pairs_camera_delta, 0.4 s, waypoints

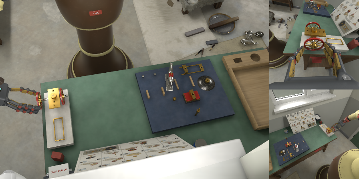R -440 53 1162, 81 24 53, 20 74 -64, 77. Camera 1126, 4 -48 -88

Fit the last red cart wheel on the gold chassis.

position x=+10 y=-2 z=+1 grip=-10
